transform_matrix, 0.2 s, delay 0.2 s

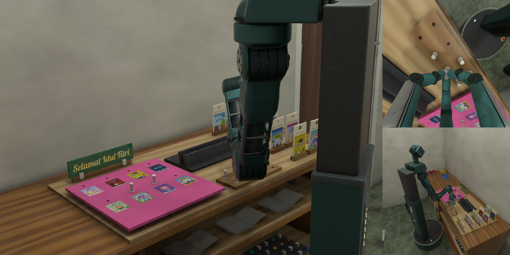R 245 -352 104, 0 0 -100, 6 100 0, 6, tips 0 -11 151, 10 6 151, -9 5 151. Base. Camera -239 1091 676, 40 -86 -30, -91 -41 -4
matrix: -0.998 0.060 0.000 0.245 0.060 0.998 -0.002 -0.352 0.000 -0.002 -1.000 0.104; gripper: 0.006; thumb: 0.000 -0.011 0.151; index: 0.010 0.006 0.151; middle: -0.009 0.005 0.151
base: 0.000 0.000 0.000

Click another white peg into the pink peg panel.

matrix: -0.998 -0.061 0.001 0.342 -0.061 0.998 0.004 -0.314 -0.001 0.004 -1.000 0.104; gripper: 0.013; thumb: 0.000 0.009 0.139; index: -0.015 -0.009 0.131; middle: 0.016 -0.009 0.131
